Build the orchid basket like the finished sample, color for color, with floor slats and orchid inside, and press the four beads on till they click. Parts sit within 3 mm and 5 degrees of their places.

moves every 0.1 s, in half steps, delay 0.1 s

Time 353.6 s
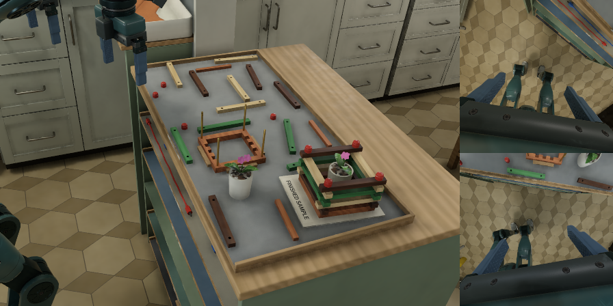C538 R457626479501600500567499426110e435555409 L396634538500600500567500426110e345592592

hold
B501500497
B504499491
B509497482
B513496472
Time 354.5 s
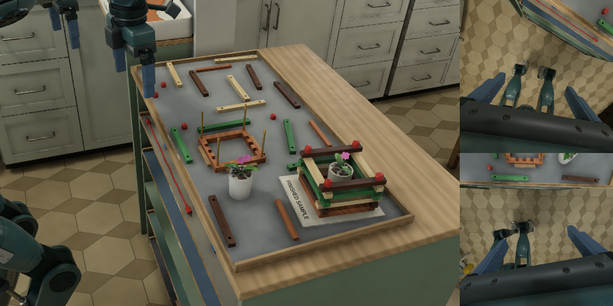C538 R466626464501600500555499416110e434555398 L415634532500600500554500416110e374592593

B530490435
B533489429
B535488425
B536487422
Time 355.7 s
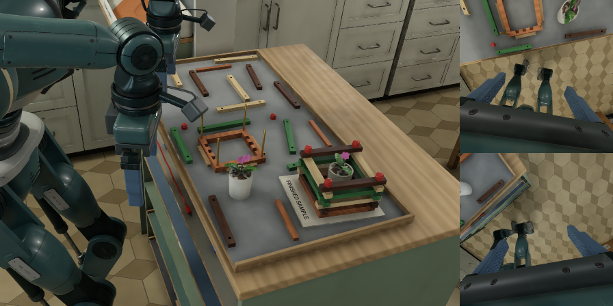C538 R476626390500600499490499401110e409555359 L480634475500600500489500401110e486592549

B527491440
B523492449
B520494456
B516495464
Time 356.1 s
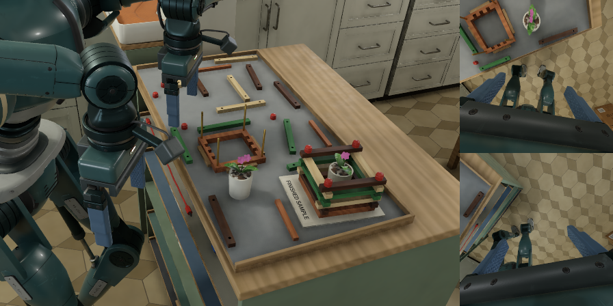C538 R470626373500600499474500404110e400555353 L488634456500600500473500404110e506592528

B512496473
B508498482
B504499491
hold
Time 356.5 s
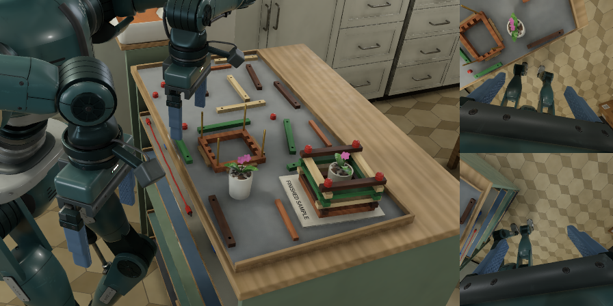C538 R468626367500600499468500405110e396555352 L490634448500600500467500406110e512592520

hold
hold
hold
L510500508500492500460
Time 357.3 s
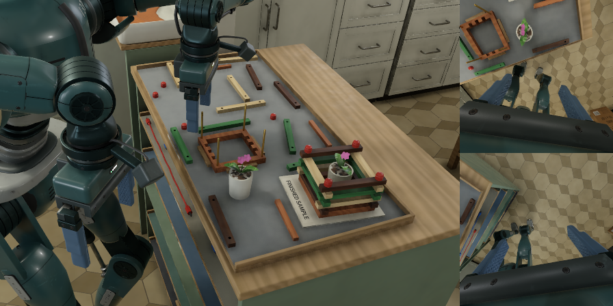C538 R467626367500600499468499405110e396555352 L498634456500600500488500401079e512593529

L568502563500448500460
L568510563500448500460
L569522561500448500466
L569536561501450498500
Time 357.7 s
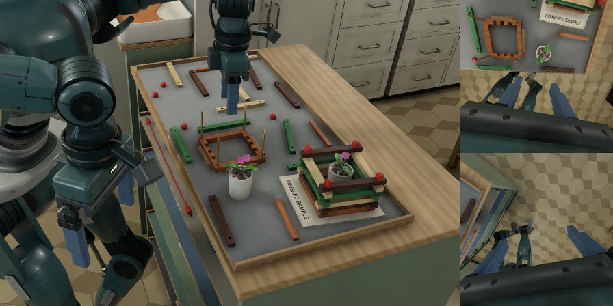C538 R467626367500600499468499405110e396555352 L513637469500600500527500404043e510596543

L570548562501450498500
L570554562500448500500
L568556563500448500500
L568558563501450498500e483518538
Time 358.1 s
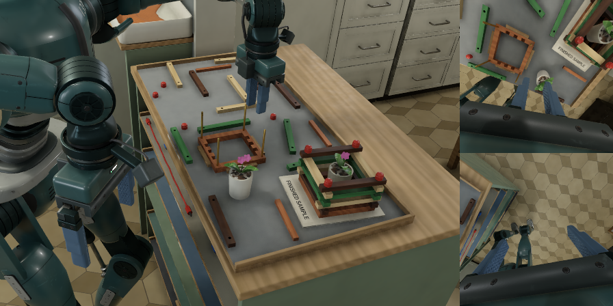C538 R467626367500600499468499405110e396555352 L527646481500600500557500418027e507600552

L567558560501450498500e486512531
L567558560500448500500e486518525
L569556561500448500500
L569556561501450498500
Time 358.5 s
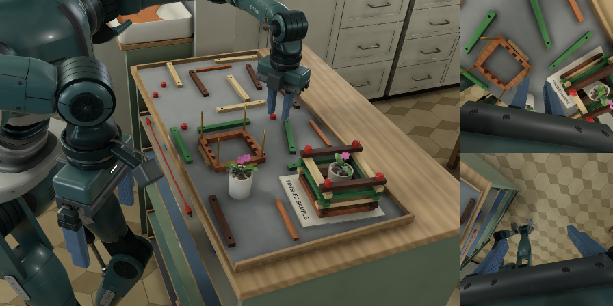C538 R467626367500600499468499405110e396555352 L544661495500600500587500451027e503605560

L568558563501450498500
L568558563500450500500
L569558561500450500500
L569556559501450498500
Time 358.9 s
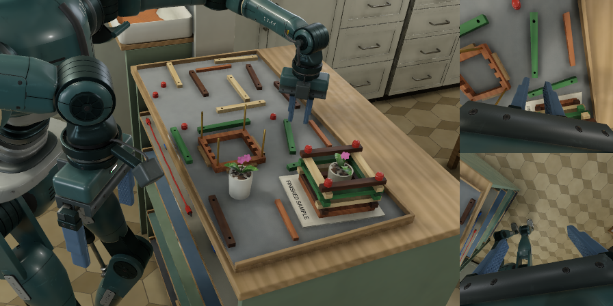C538 R467626367500600499468499405110e396555352 L559673509499600500599501486027e503610559

L567556560501448498500
L562552556501452498500
L557544548501460498500
L539530532501472498500
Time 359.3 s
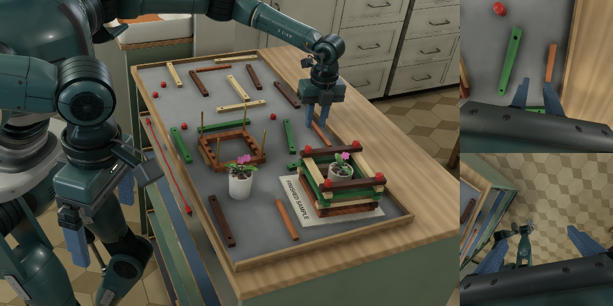C538 R467626367500600499468499405110e396555352 L572685521500600500597500522027e506615553

L520518514498486499500
L509508504498494499500
hold
hold
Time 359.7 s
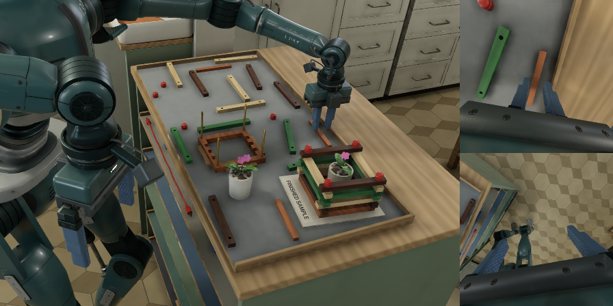C538 R467626367500600499468499405110e396555352 L575687524500600500596501529027e506617550

hold
L499514497
L497528497
L497524497
L501510498
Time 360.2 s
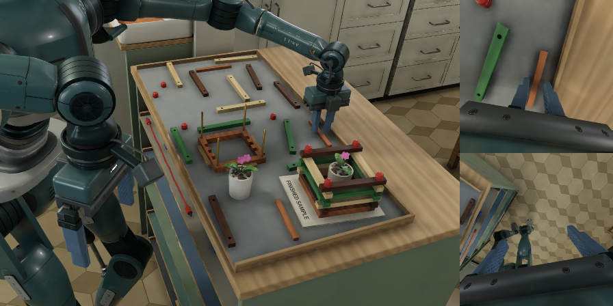C538 R467626367500600499468499405110e396555352 L575690523500600500596500529027e506618550

hold
L500502500
L500500500502500501473
L500500500
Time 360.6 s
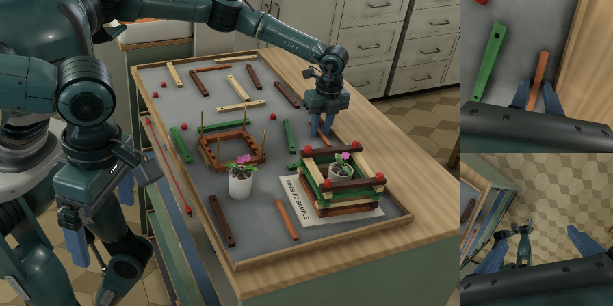C538 R467626367500600499468499405110e396555352 L575692523500600500596500529027e507619549

hold
hold
hold
hold
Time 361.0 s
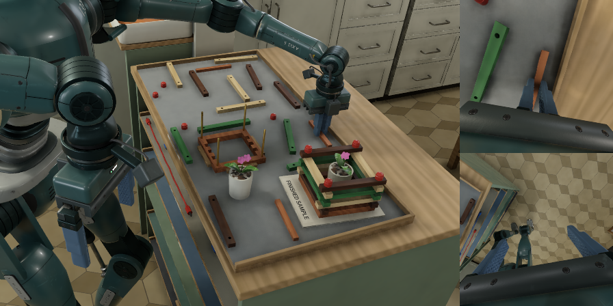C538 R467626367500600499468499405110e396555352 L575692523500600500596500529011e507619549

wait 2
L496492500498502499500
L490482498498506499500
L475472492500518500500
L454470486500532500500
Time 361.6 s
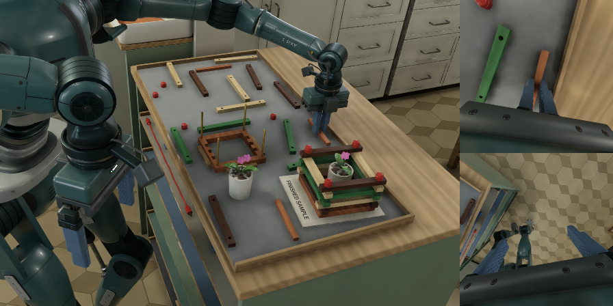C538 R467626367500600499468499405110e396555352 L572688522500600500597500523011e505617553

L430478481500548500500
L412490479500560500500
L402498475501566503500
L401502474501568503500
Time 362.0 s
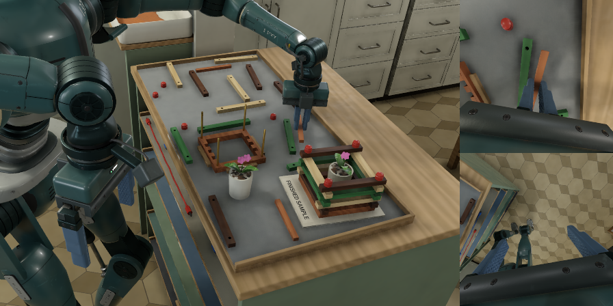C538 R467626367500600499468499405110e396555352 L554685518501600500598499481011e498614566

L401502474499568502500e472488539
L401502474499568502500
L399502473499568502500
L401502474501568503500
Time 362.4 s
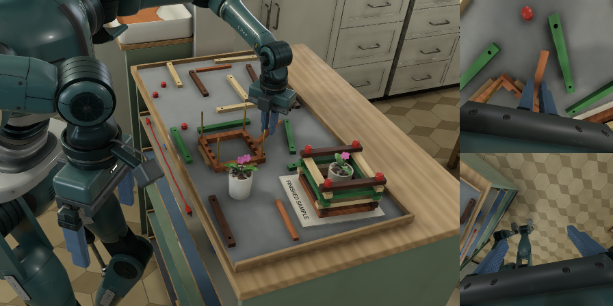C538 R467626367500600499468499405110e396555352 L533685512501600500576499435011e492612574

L404502476501566503500
L413502477499560502500
L432500482499546502500
L453500488500532500500
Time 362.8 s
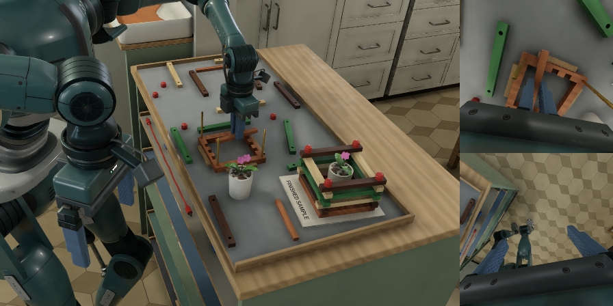C538 R467626367500600499468499405110e396555352 L514685508500600500542500409011e489612577

L477504493500516500500
L493508497
L500506500
hold
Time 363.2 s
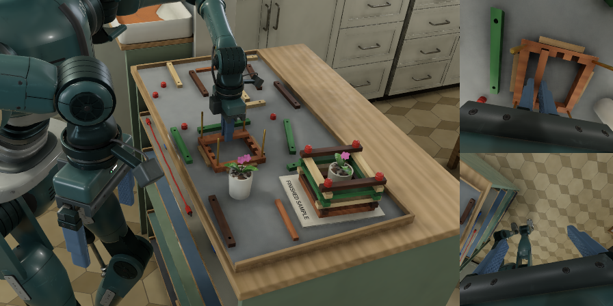C538 R467626367500600499468499405110e396555352 L511686507500600500535500406011e489613577

L500500500500500500500
hold
L500500500502500501500
L502500501514500503500
L502500501526500506500
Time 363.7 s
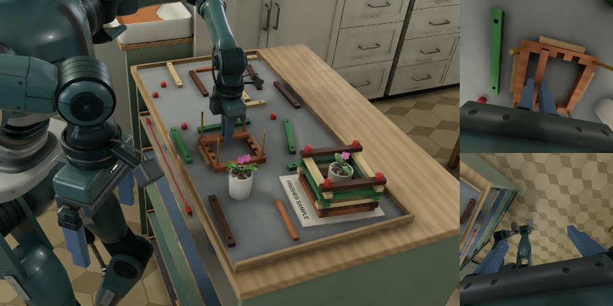C538 R467626367500600499468499405110e396555352 L511686507499600504535504406011e491613575

L503500499530500505500
L503500499528500506500
L503504499516500504500
L500506500e510496487
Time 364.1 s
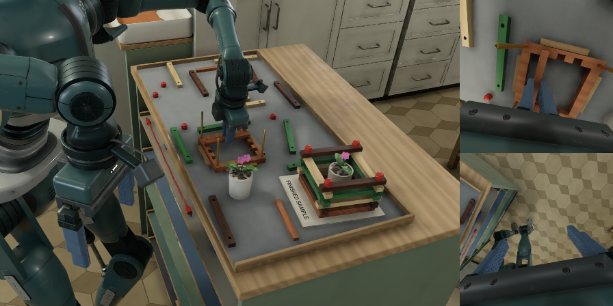C538 R467626367500600499468499405110e396555352 L512687507495598521534522409011e497614568

L496506500
L494502498500500500500
L496504499499500504500
L498504499497500507500
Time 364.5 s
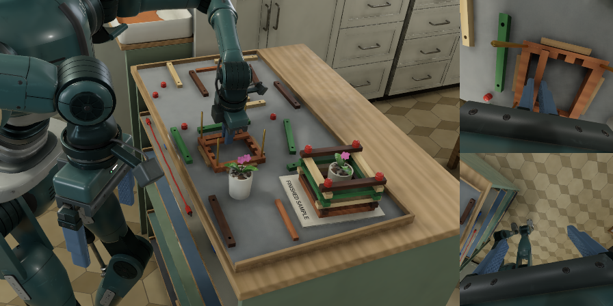C538 R467626367500600499468499405110e396555352 L511688507495597522534523409011e498614566

L498504499
L499502497
L500502496
L502502494
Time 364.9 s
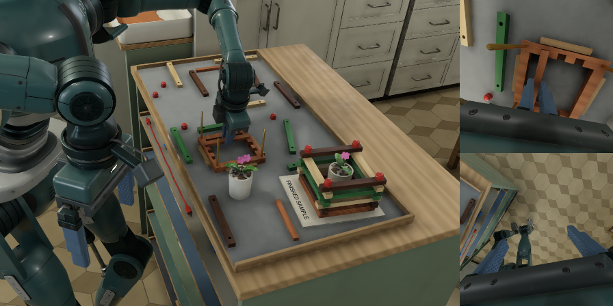C538 R467626367500600499468499405110e396555352 L511688507493597522534523409011e498614566

L502502494491500496500
L501504496481500493500
L501508498474500490500
L502510501472500489500
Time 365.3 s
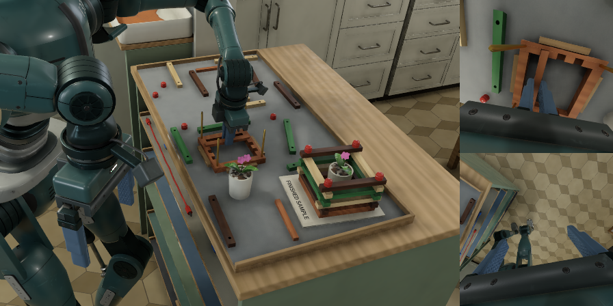C538 R467626367500600499468499405110e396555352 L511689507497599511535511407011e494614571

L502508501479500492500
L499506502489500496500
hold
hold
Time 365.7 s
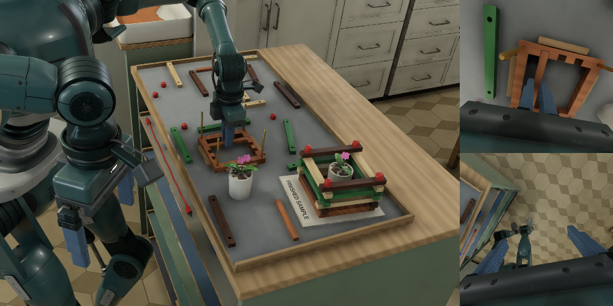C538 R467626367500600499468499405110e396555352 L511690507500600500535500406011e490614576

hold
L502500501500500500510
L502500501500500500508
hold
hold
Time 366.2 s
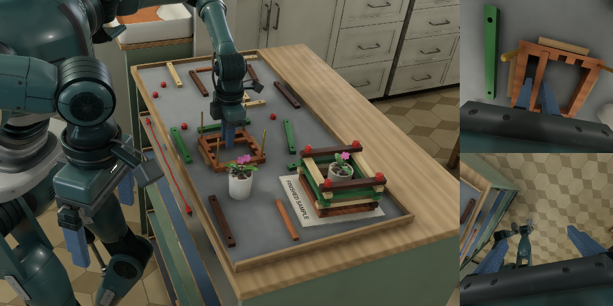C538 R467626367500600499468499405110e396555352 L512690507500600500535500406019e490614576

L500494500
L500486500
L498474510500490500500
L496466526500476500500
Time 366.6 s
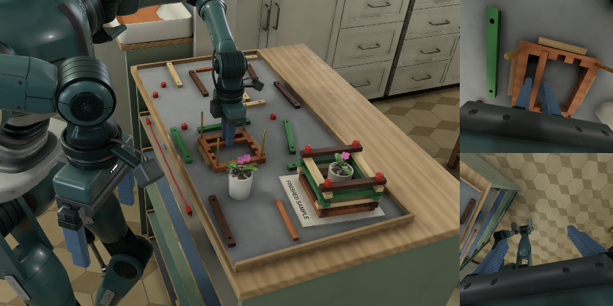C538 R467626367500600499468499405110e396555352 L511687508500600500538500407019e489612577

L494472549500460500500
L492484570500440500500
L491496584500428500508
L491500589500422500500
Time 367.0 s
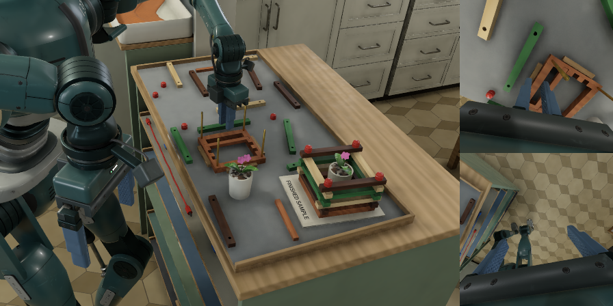C538 R467626367500600499468499405110e396555352 L510683522501600500572500430020e477608587

L490500591500422500500
L490500591500422500500
L489500590500422500500
L490500591500422500500
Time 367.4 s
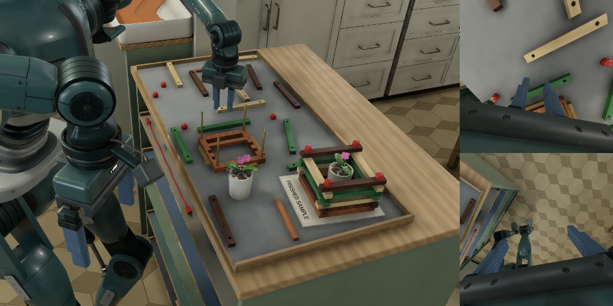C538 R467626367500600499468499405110e396555352 L508683541500600500598500482027e461603595

L490500591500422500500e432480521
L491500589500422500500e439486513
L490500591500422500500e440488511
L489500590500424500500
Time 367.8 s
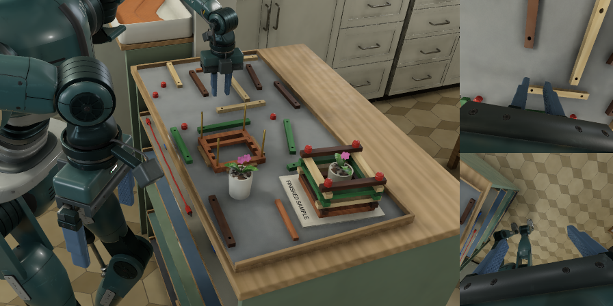C538 R467626367500600499468499405110e396555352 L506683561500600500591500540027e447599598

L491500589500424500500
L490500591500422500500
L490500591500422500500
L489500590502422501500e465498501
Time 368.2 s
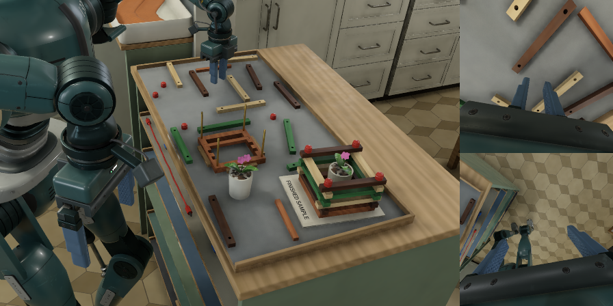C538 R467626367500600499468499405110e396555352 L505683578500600499560500580027e440597599

L489500590502422501500
L491500589501422498500
L492504587501426498500
L491510583500430500500
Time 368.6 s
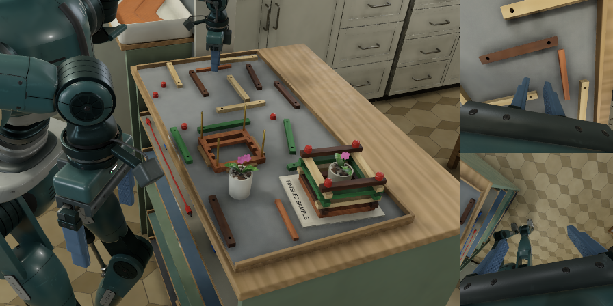C538 R467626367500600499468499405110e396555352 L503683600500600500498500600027e434596599

L493514568500442500500e502508501
L495516545502460501500
L499512523502478501500
L499506508
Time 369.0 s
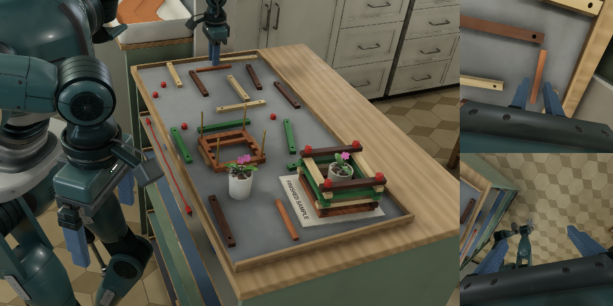C538 R467626367500600499468499405110e396555352 L502686611500600500466500594027e435598599

hold
hold
hold
L501518498500500500500
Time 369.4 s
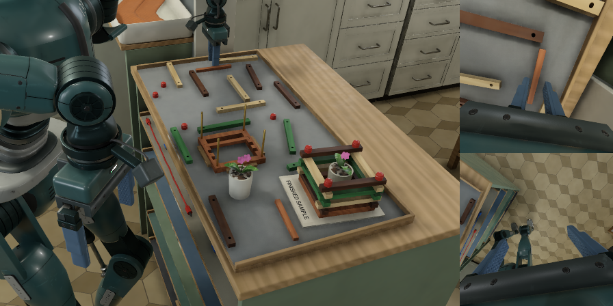C538 R467626367500600499468499405110e396555352 L501687611500600500466500594027e435597599

L501534496500498500500
L501528498
L500512500
hold
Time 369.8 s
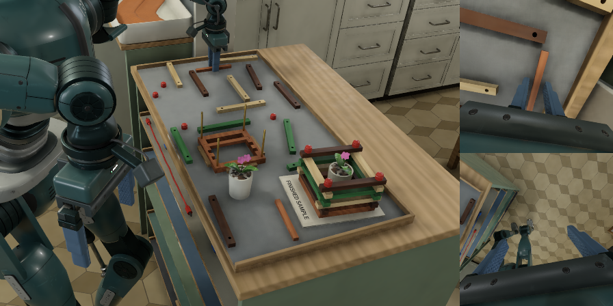C538 R467626367500600499468499405110e396555352 L502692611500600500465500594027e438598599

hold
L500500500500500500473
hold
hold
hold
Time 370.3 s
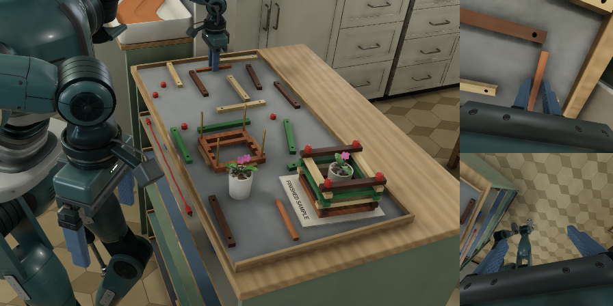C538 R467626367500600499468499405110e396555352 L501692611500600500465500594017e438598599

hold
hold
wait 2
L501492498
L501480496
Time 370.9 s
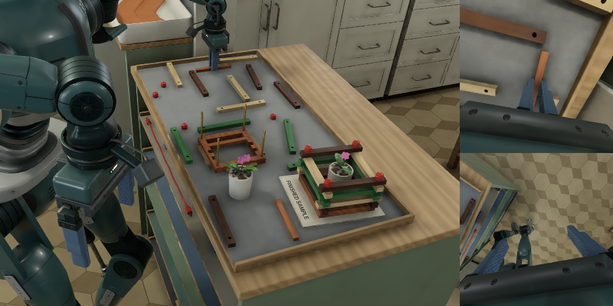C538 R467626367500600499468499405110e396555352 L502691610500600500465500594011e437598599

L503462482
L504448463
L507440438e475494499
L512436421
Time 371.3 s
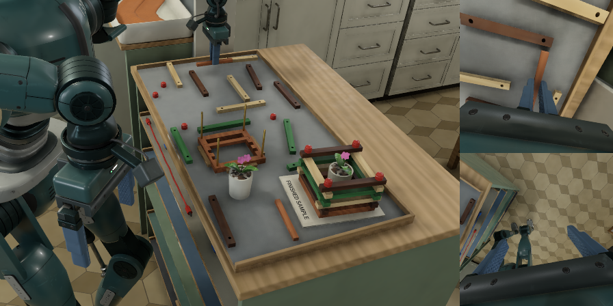C538 R467626367500600499468499405110e396555352 L502681603500600500465500594011e433596598

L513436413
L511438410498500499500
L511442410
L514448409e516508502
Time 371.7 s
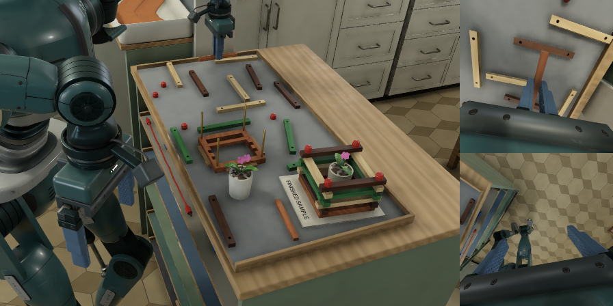C538 R467626367500600499468499405110e396555352 L505669586501600500465500594012e432595598

L514464409e529514503
L514480409
L513492411
L513500411
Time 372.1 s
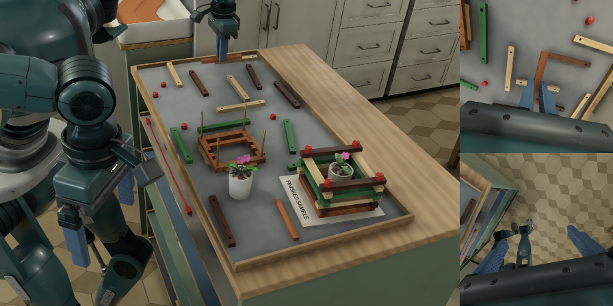C538 R467626367500600499468499405110e396555352 L507662564500600500465500594011e441597598

L512502408
L512500408
L513500411
L513500411
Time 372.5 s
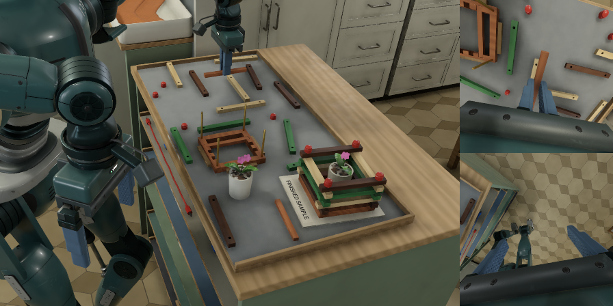C538 R467626367500600499468499405110e396555352 L510662546500600500465500594011e452599597

L514500409
L513502411
L513506413
L511512410
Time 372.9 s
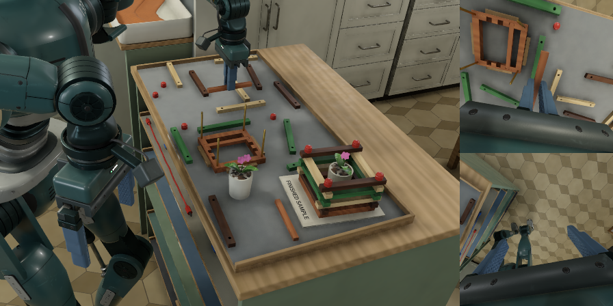C538 R467626367500600499468499405110e396555352 L513662525500600500465500594011e473606589

L511524410e578520449
L513538411
L515548411
L511554416
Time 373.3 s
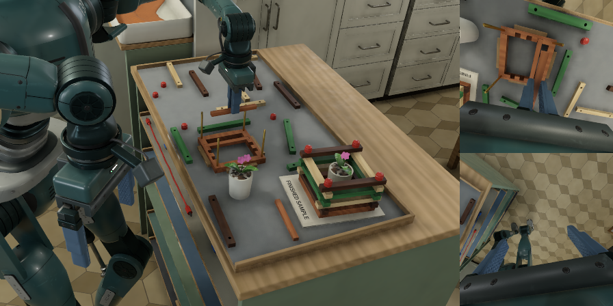C538 R467626367500600499468499405110e396555352 L515670505500600500465500594011e490611576

L508556435
L507556455
L502552477
L500544494
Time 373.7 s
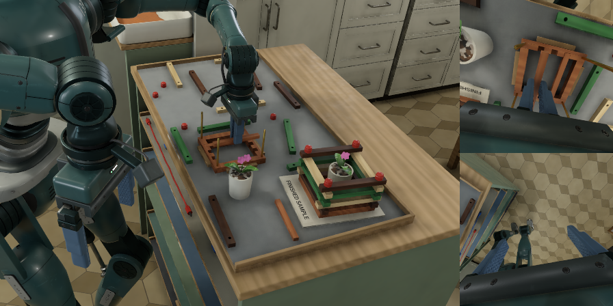C538 R467626367500600499468499405110e396555352 L516680495500600500465500594011e496617568

L500530500
L499518502
L502508501
hold
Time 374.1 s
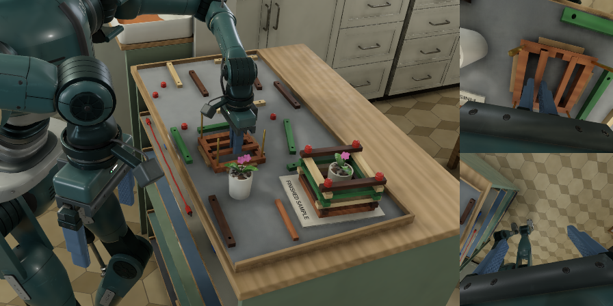C538 R467626367500600499468499405110e396555352 L516686494500600500465500594011e496620567

hold
hold
L498500499486500497500
L496500499474500494500
L496500500471500493500
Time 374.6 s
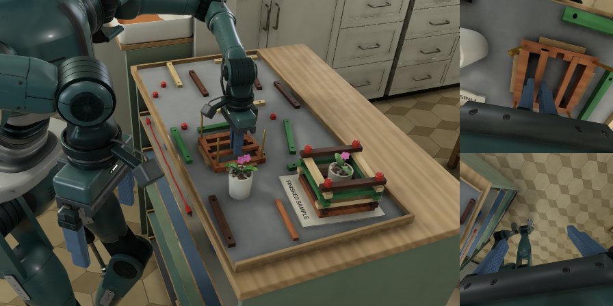C538 R468626367500600499468499405110e396555352 L516686494502600493465507593011e493620571

L496500499472500494500
L498504499
L500508500494500500500
L504506501
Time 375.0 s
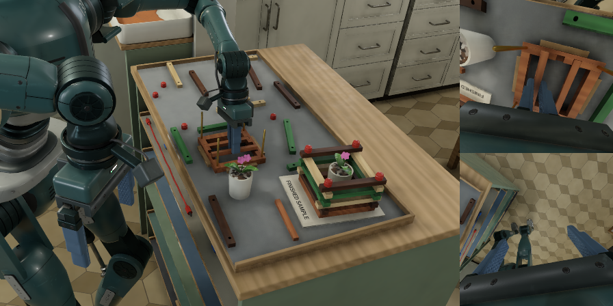C538 R467626367500600499468499405110e396555352 L516687494505598478465522591011e488619576

L506502502500500500500
L504502501501500496500
L503504499503500493500
L500504500
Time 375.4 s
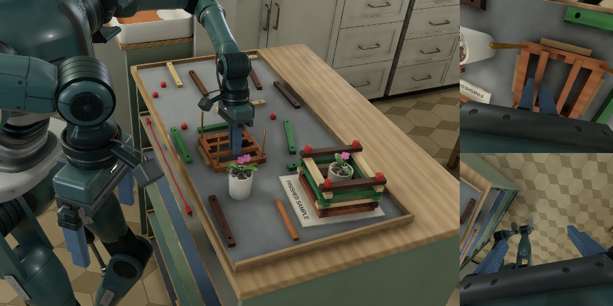C538 R467626367500600499468499405110e396555352 L516688494506597478465523591011e488619576

L499500502
L498500506
L496500505502500501500
L496502505509500504500e513496490
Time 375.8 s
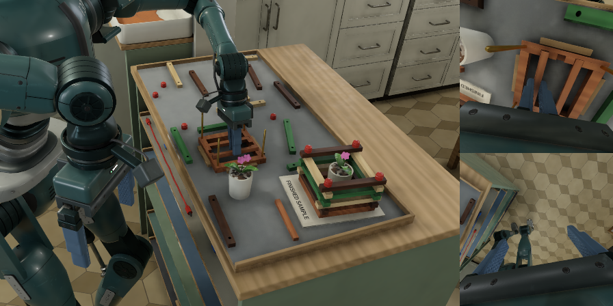C538 R467626367500600499468499405110e396555352 L516688495508597478466523591011e488619576

L497506501519500507500
L498510499526500510500
L498512499528500511500
L499508497521500508500
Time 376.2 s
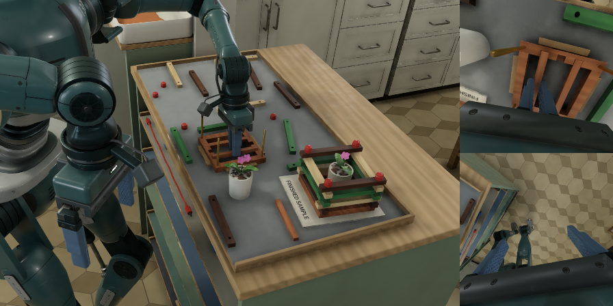C538 R467626367500600499468499405110e396555352 L516689494503600493465508593011e495620569

L499506497509500504500
L501502498502500501500
hold
hold
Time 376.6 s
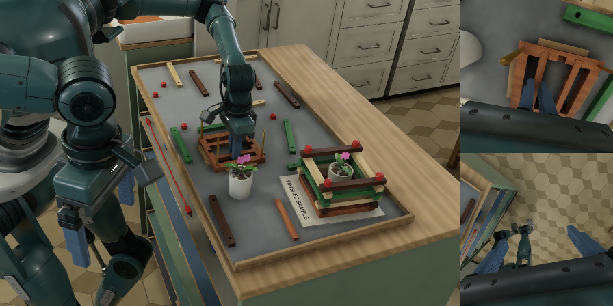C538 R467626367500600499468499405110e396555352 L516690494500600500465500594011e496621566

L500500500500500500510
L500500500500500500508
hold
hold
